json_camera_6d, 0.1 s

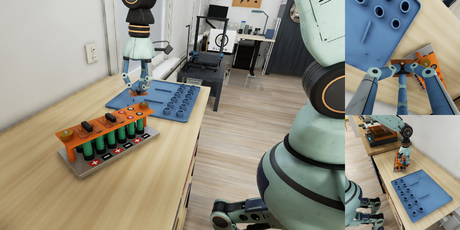R -105 -90 617, -7 88 46, -20 44 -87, 13, tips 0 -14 146, 12 6 146, -15 9 148. Base. Camera 353, 6 -87 -49
{"arm": {"position": [-0.105, -0.090, 0.617], "rotation": [0.977, 0.156, -0.145, -0.201, 0.442, -0.874], "gripper": 0.013, "thumb": [0.000, -0.014, 0.146], "index": [0.012, 0.006, 0.146], "middle": [-0.015, 0.009, 0.148]}, "base": [0.000, 0.000, 0.000]}

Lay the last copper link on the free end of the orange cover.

{"arm": {"position": [-0.107, -0.084, 0.587], "rotation": [0.996, 0.090, -0.009, -0.049, 0.449, -0.892], "gripper": 0.000, "thumb": [0.000, -0.012, 0.145], "index": [0.008, 0.006, 0.145], "middle": [-0.009, 0.005, 0.145]}, "base": [0.000, 0.000, 0.000]}
